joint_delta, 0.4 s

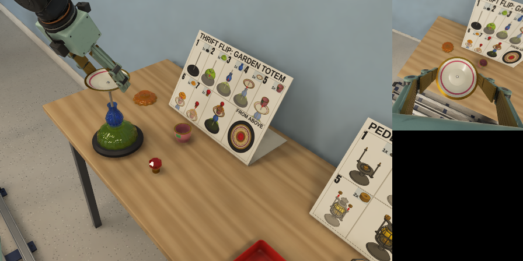R joints -33 42 107 -56 23 -81, 802 373 251, 43 -11 -90, -25 -97 0, 128. Torso joints 228. Base. Camera 41 -187 807, 72 26 -64, 35 -94 1

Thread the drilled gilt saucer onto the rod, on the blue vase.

R500503500495499505490 B500500500
